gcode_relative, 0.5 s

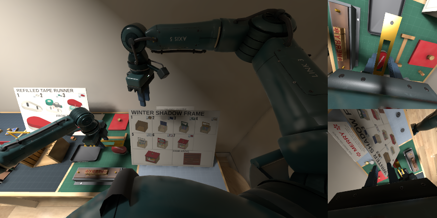R 452 -51 341, 0 0 -100, -83 56 0, 26. L 479 185 98, 6 -2 -100, 95 -30 6, 33. Base. Head -17 43. Camera 109 -24 609, 70 -21 -68, -29 -96 0

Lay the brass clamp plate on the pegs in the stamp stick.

T2 G91 G1 X-99.9 Y31.6 Z0.8 A-0.7 B-2.8 C0.1 S24.8
